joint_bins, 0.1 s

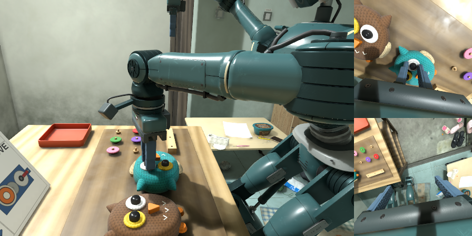R joints 144 43 -123 87 -54 101 -144, 444 -269 333, 0 0 -100, 0 -100 0, 110. L joints 97 48 -100 95 -85 85 -113, 491 242 77, -1 0 -100, 34 -94 0, 25. Torso joints 273. Base. Camera 451 696 364, -4 -93 -37, -100 2 5

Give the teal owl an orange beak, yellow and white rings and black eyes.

128 128 128 128 128 128 128 255 133 130 131 130 132 134 129 138 128 128 128 128
